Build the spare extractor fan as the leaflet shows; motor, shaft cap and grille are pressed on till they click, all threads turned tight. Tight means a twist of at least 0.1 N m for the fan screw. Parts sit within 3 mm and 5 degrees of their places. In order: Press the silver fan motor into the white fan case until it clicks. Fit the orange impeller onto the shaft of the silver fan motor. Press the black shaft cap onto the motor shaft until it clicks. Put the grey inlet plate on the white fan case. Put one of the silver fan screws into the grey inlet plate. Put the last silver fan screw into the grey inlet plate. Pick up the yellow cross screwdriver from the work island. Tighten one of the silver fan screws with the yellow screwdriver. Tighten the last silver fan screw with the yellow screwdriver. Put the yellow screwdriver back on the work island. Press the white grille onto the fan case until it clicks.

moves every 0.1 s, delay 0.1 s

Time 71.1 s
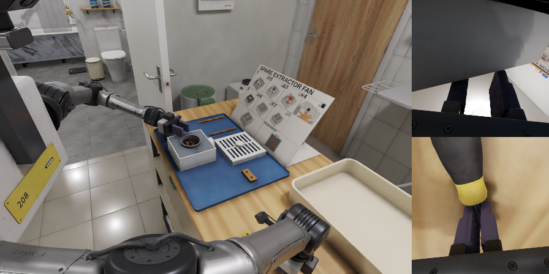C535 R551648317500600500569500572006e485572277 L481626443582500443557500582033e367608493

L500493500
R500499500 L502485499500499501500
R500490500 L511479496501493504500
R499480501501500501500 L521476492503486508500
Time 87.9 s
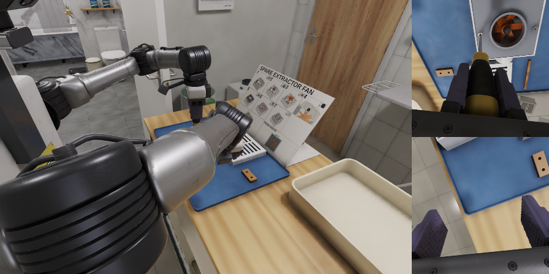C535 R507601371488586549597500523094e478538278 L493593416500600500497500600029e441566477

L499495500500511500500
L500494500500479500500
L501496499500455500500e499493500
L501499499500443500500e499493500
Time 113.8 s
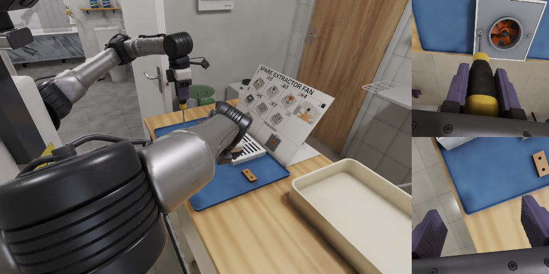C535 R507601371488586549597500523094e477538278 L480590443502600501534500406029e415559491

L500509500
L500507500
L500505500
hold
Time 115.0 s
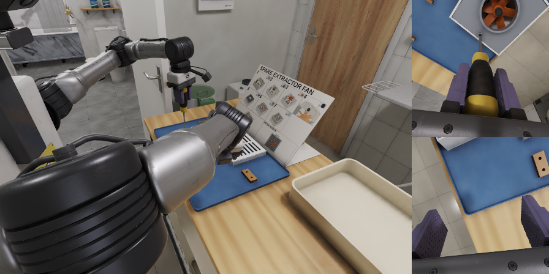C535 R507601371488586549597500523094e478538278 L480593444501600499433500426029e414562492

L499503500500558500500
L499503500500544500500e500501500
L499503500500530500500
L500503499500522500500
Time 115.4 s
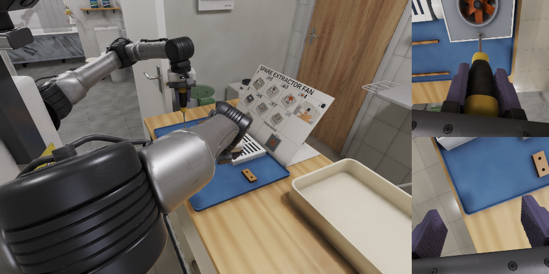C535 R507601371488586549597500523094e477538278 L480593444501600498401501488029e415563492

L500503499500520500500
L500503499500520500500
L499503500500523500500
L499503500500536500500
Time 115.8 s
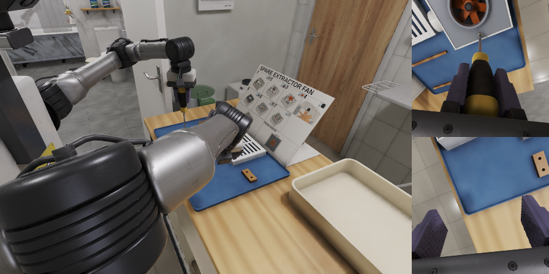C535 R507601371488586549597500523094e477538278 L480593443500600498402500518029e415564492

L500503500500550501500e501501500
L500503500500558501500
L499503500500560501500
L499503499500560500500e501501500
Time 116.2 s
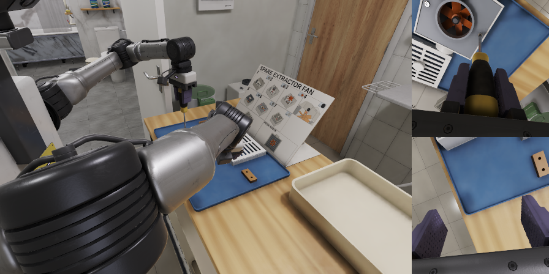C535 R507601371488586549597500523094e477538278 L480593444499600499438500578029e416564492

L499502499500556501500
L499498500500537501500
L499494500500513501500
L499494500500495501500
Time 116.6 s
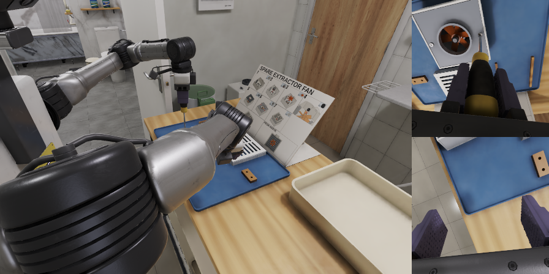C535 R507601371488586549597500523094e478538278 L480593443498600500497500600029e417565491

L500497500500485500500
L501499500500481500500
L500500500500480500500
L500500500500480500500
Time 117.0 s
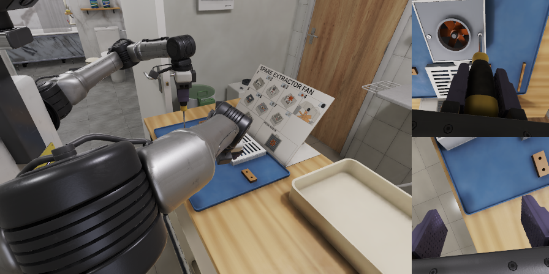C535 R507601371488586549597500523094e478538278 L480592443498600499476500597029e417564491

L500500500500478500500
L500500500500464500500e497497501
L500500500500450500500
L500499500500442500500
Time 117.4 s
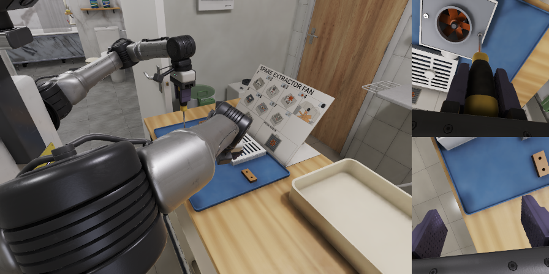C535 R507601371488586549597500523094e478538278 L480592443498600499436500577029e416564491

L500500500500441500500e497498501
L500500500500440500500
L500499500500440500500
L500500500500440500500e498496500
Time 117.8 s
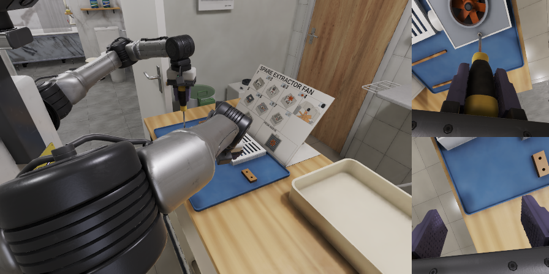C535 R507601371488586549597500523094e478538278 L480592443500600498400500502029e415563492

L500500500500440500500
L500500500500440500500
L501500500500440500500e499496500
L501500500500440500500
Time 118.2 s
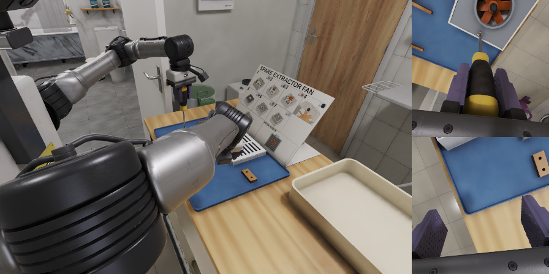C535 R507601371488586549597500523094e478538278 L480592443501600499434500425029e415562492

L500499500500441500500
L500500500500441500500
L500500500500440500500e500495499
L500500500500440500500
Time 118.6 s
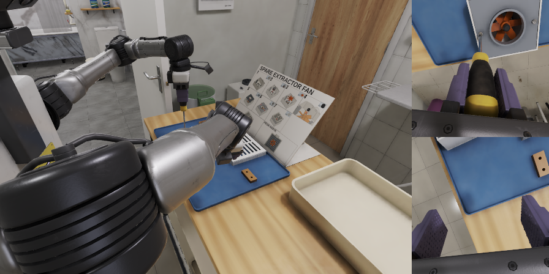C535 R507601371488586549597500523094e478538278 L480592444502600501514501401029e415561492

L500499500500440500500
L500499500500440500500
L500500500500440499500e500496499
L500500500500440499500
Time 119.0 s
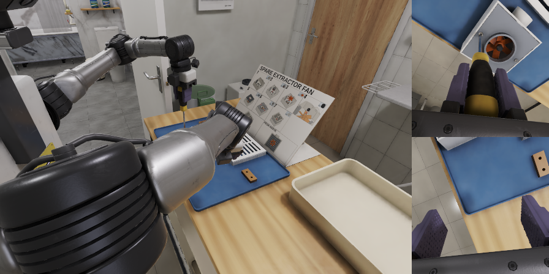C535 R507601371488586549597500523094e478538278 L480592443500600502585501447029e415559491

L500500500499444500500
L500504500499464500500
L500508500500486500500e499499500
L499506500
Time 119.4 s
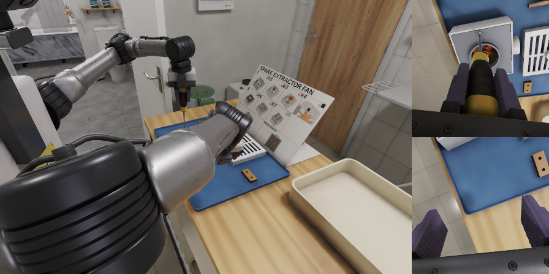C535 R507601371488586549597500523094e478538278 L480593443500600502600500509029e415559491

L499503500
hold
hold
L500503500500524500500
L500503500501549500500
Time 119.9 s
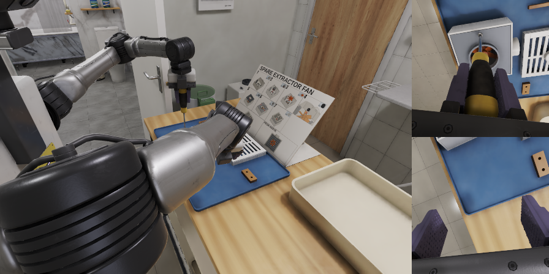C535 R507601371488586549597500523094e478538278 L480593443500600502600500509029e415558491

L500503500501560500500
L500503500500561500500e499503501
L500503500500561500500
L500503500500561500500
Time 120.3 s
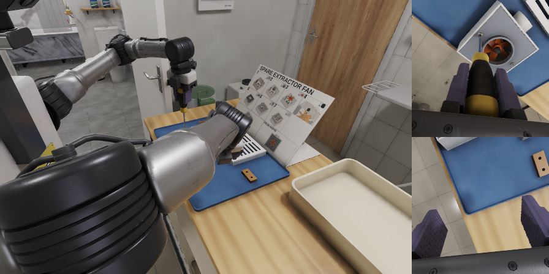C535 R507601371488586549597500523094e478538278 L480593443501600501578500438029e415560491

L500503500501561500500e499503501
L500503500500561499500
L499503500500561499500
L500503499500561499500
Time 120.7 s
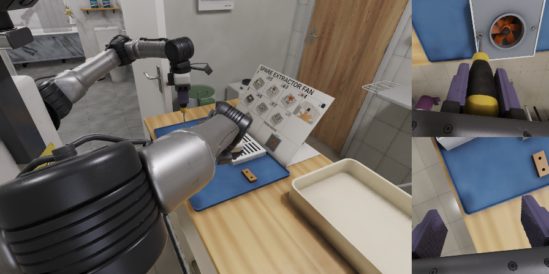C535 R507601371488586549597500523094e478538278 L480593444502600500503500400029e414561492

L500503499501561500500e501502500
L500503499500561500500
L500503500500561500500
L499503500500561500500e499503501
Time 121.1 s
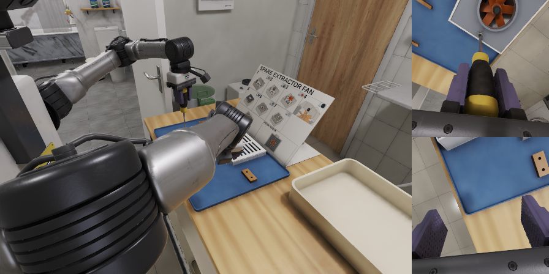C535 R507601371488586549597500523094e478538278 L480593443501600499426500433029e415562492

L499503499500561500500
L499503499500561500500
L500503500500561500500e501502500
L500503500500562501500
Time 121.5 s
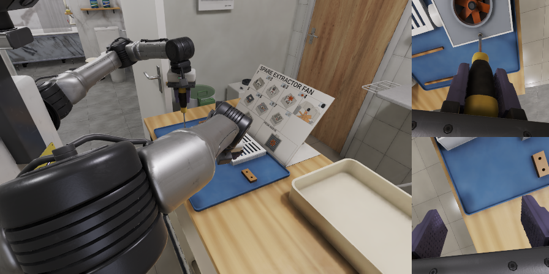C535 R507601371488586549597500523094e478538278 L480593444500600498401500513029e415563492

L500503500500562500500
L499503499500561500500
L499503500500561500500e502501499
L500503500500557501500
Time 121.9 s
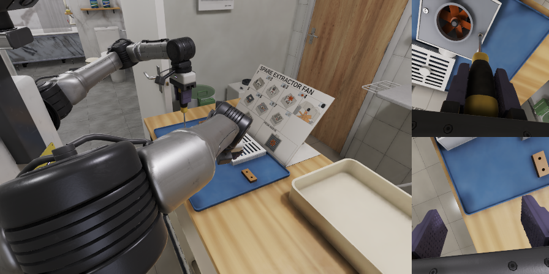C535 R507601371488586549597500523094e478538278 L480593444499600499446501584029e416564492

L500499500500537501500
L499495499500511500500
L499494500500479500500
L500496500500454501500
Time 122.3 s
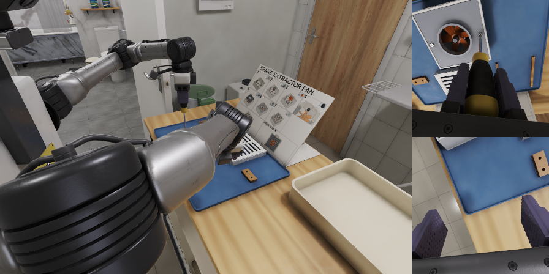C535 R507601371488586549597500523094e478538278 L480593443498600499496501600029e417564491

L500499500500443501500e497496501
L500500500500441500500
L500500500500440500500
L500500500500440500500e497498501
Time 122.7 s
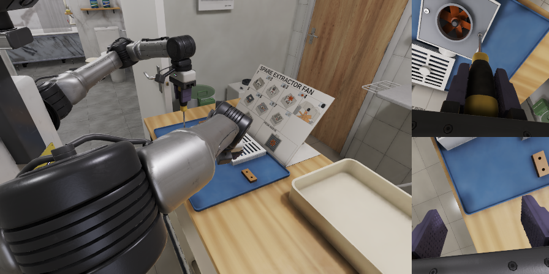C535 R507601371488586549597500523094e478538278 L480592444498600498429500571029e416563492

L500500500500440500500
L500500500500440500500
L500500500500441500500e498496500
L501499500500440500500
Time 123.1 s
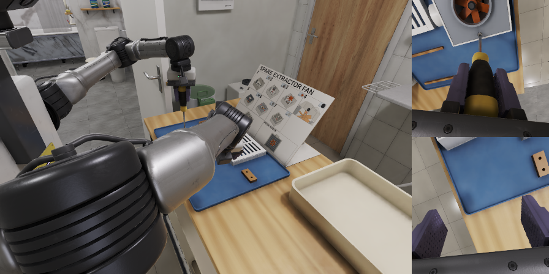C535 R507601371488586549597500523094e478538278 L480592444500600498400500491029e415563492

L501499500500440500500
L500500500500440500500
L500500500500441500500e498495500
L500500500500440500500
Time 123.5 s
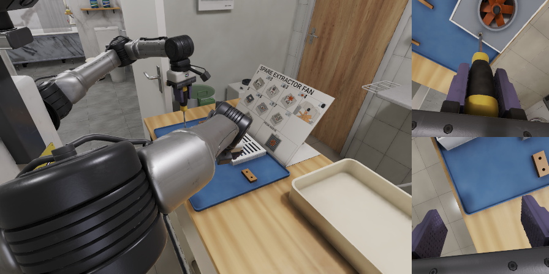C535 R507601371488586549597500523094e478538278 L480592444502600499442500418029e415562492

L500499500500440500500
L500500500499440500500
L500500500499440500500e500495499
L500500500500440500500
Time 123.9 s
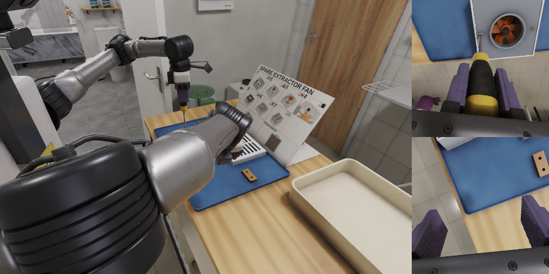C535 R507601371488586549597500523094e477538278 L480592443502600501525500403029e415560491

L500499500500440500500
L500500500500440500500
L500500500500440500500e500495499
L500500500500444500500
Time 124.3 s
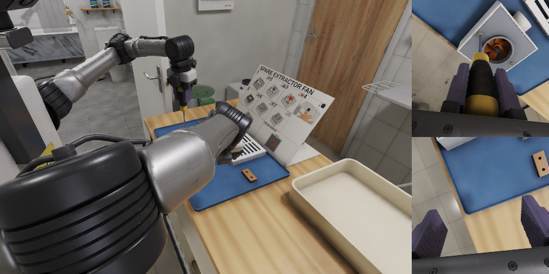C535 R507601371488586549597500523094e478538278 L480592443500600502590500457029e415559491

L500504500500464500500
L500508500
L500507500500498500500
hold
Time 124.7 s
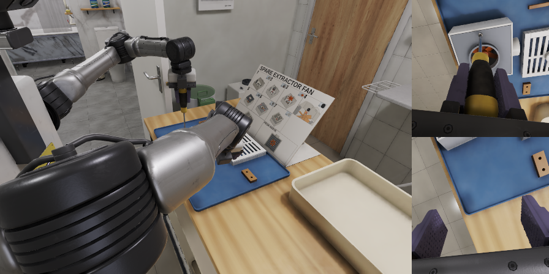C535 R507601371488586549597500523094e478538278 L480593443499600502600500509029e415558491

hold
L499503500500524500500
L499503500500549500500e498501501
L499503500500560500500
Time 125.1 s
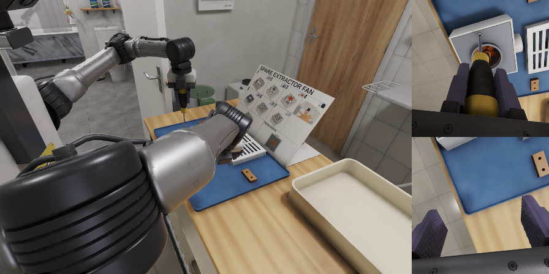C535 R507601371488586549597500523094e478538278 L480593443500600502599500487029e415558491

L500503500500560500500
L500503500501561500500
L500503500501561500500
L499503500500561500500e498502501
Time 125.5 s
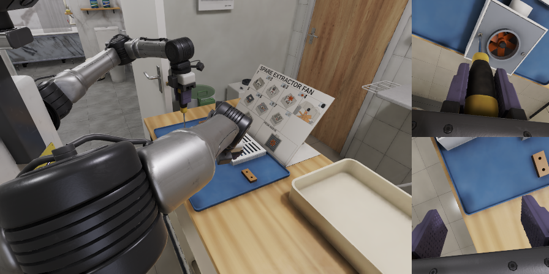C535 R507601371488586549597500523094e478538278 L480594443501600501555500416029e415560491

L499503500500561500500
L499503500500562500500
L500503500500562500500
L500503500500561500500e501503500
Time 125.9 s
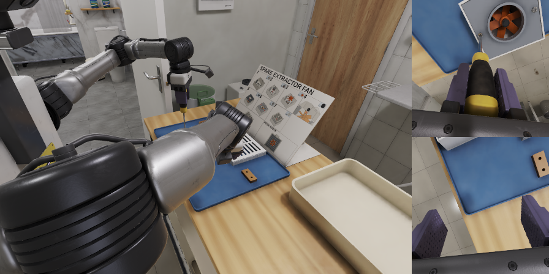C535 R507601371488586549597500523094e478538278 L480594444502600499471500404029e414561492

L499503499500561500500
L499503499500561500500
L499503499500561500500e499502501
L499503500500561500500
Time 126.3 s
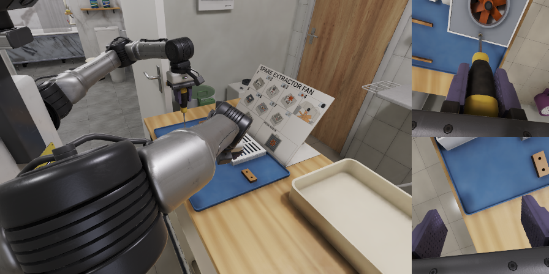C535 R507601371488586549597500523094e478538278 L480594444501600498408500460029e414562492

L499503500500561500500
L500504500500561500500
L500504500500562501500e503502499
L499504499500561500500e502500499
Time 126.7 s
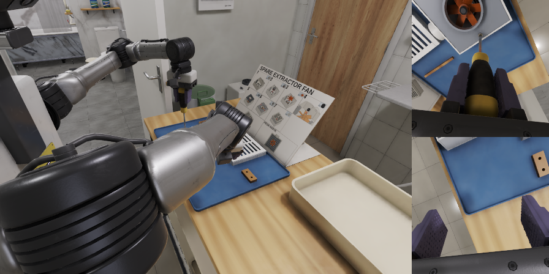C535 R507601371488586549597500523094e478538278 L480594444500600498410501544029e415563492

L499504499500561500500e501501500
L499504500500561500500
L500503500501557501500
L499499500501537500500
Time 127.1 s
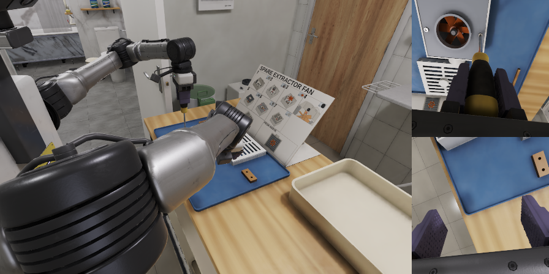C535 R507601371488586549597500523094e478538278 L480594444498600499475501597029e416564492

L499495500500511500500
L499495500500480500500
L500497500500455501500e500495499
L500499500500443501500
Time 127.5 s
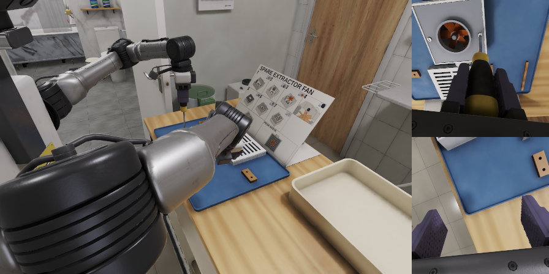C535 R507601371488586549597500523094e478538278 L480592444498600499475500597029e416564492

L500499500500440500500
L500500500500440500500e497497501
L501500500500440500500
L501500500500440500500
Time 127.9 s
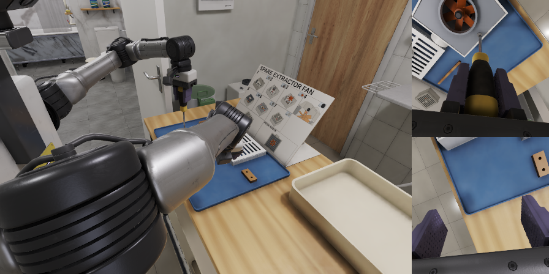C535 R507601371488586549597500523094e478538278 L480592444499600498410500544029e415563492

L500500500500440500500
L500500500500441500500e496496501
L500499500500441500500
L500499500500440500500
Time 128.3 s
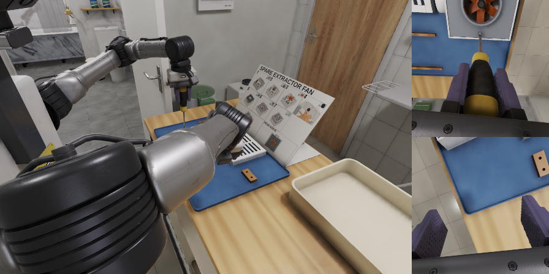C535 R507601371488586549597500523094e478538278 L480592444501600498408500460029e415562492

L500500500500440500500
L500500500500440500500e498495500
L500500500500440500500
L500499500500440500500
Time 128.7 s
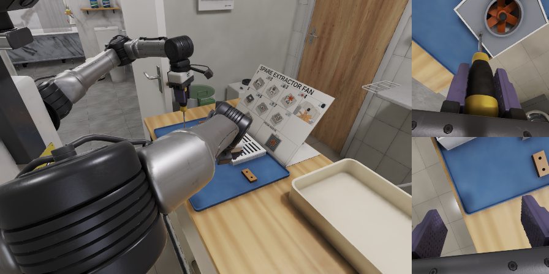C535 R507601371488586549597500523094e478538278 L480592444502600500471500404029e414561492

L500500500499440500500
L500500500499440500500e500495499
L500500500500440500500
L500499500500440500500
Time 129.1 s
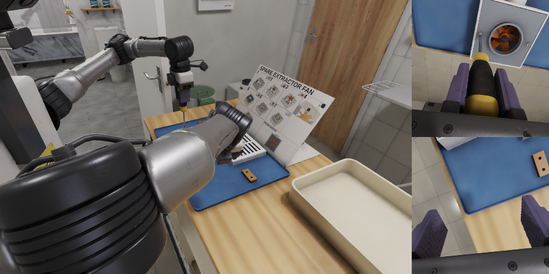C535 R507601371488586549597500523094e478538278 L480592444501600501555500416029e414559491

L500500500500440500500
L500500500500440500500e500495499
L500501500500444500500
L500504500500464500500
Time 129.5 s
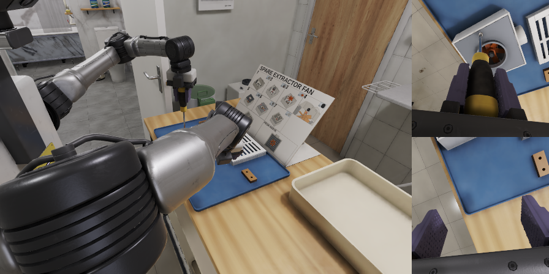C535 R507601371488586549597500523094e478538278 L480592444500600502599501487029e415558491

L500508500
L500506500500498500500
hold
hold
L500504500500524500500
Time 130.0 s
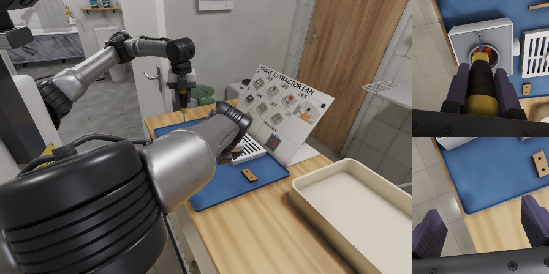C535 R507601371488586549597500523094e478538278 L480594444499600502600500509029e415558491

L500504500500549500500e499503501
L500504500500560500500e498501501
L499504500501561500500
L499504500501561499500
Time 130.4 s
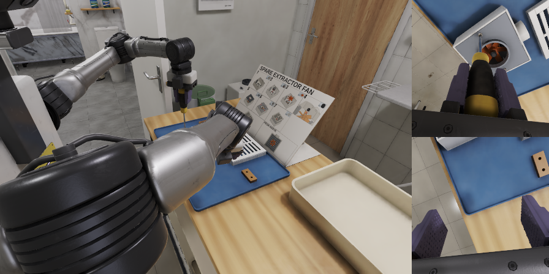C535 R507601371488586549597500523094e478538278 L480594444500600501590500456029e415558491

L499504500500561500500
L500504500500561500500
L500504500500561500500e499503501
L500504500500561500500e498501501
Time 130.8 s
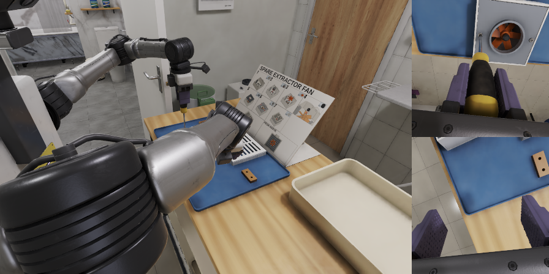C535 R507601371488586549597500523094e478538278 L480594444502600500525500403029e414560492

L499504500500561500500e500502500
L499504500501561499500e499504501
L499504499501561499500e500505501
L500504500500561500500e501503500
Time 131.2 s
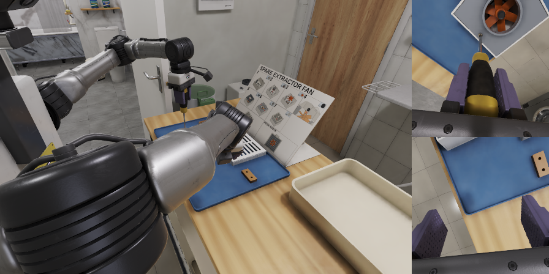C535 R507601371488586549597500523094e478538278 L480594444502600499442500419029e414561492

L500504500500561500500
L499504500500561500500
L499504500501561500500
L499504500500561500500
